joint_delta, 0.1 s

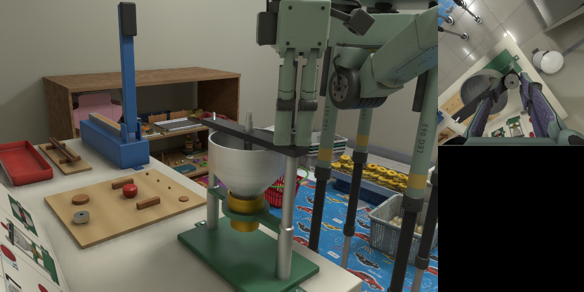R joints -64 120 83 81 61 101 -158, 731 165 1041, 0 0 -100, 69 73 0, 35. Torso joints 603. Camera 1096 428 1158, -64 -70 -31, -74 67 1

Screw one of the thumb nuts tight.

R500501500500500500498500
